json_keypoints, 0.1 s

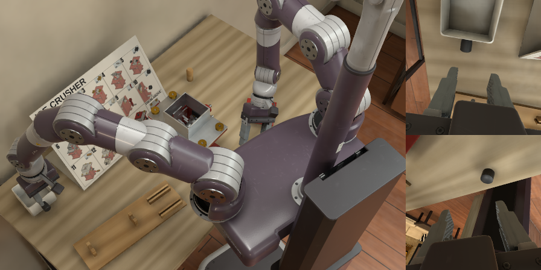R 237 -77 106, -37 45 -81, -25 -89 -38, 62. L 418 522 121, 0 0 -100, 15 -99 0, 44. Base. Camera -363 520 1364, 47 -32 -83, -57 -82 0
{"right": {"points": [281.3, -130.5, 203.8, 246.9, -40.0, 121.8, 226.5, -113.6, 90.7]}, "left": {"points": [418.9, 521.6, 241.3, 423.1, 490.0, 121.3, 413.6, 553.0, 121.3]}, "base": [0.0, 0.0, 0.000]}

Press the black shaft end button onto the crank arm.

{"right": {"points": [272.1, -109.5, 191.4, 236.7, -32.9, 96.7, 202.7, -107.1, 85.2]}, "left": {"points": [418.8, 521.6, 241.2, 423.1, 490.1, 121.2, 413.6, 553.1, 121.2]}, "base": [0.0, -0.1, 0.000]}
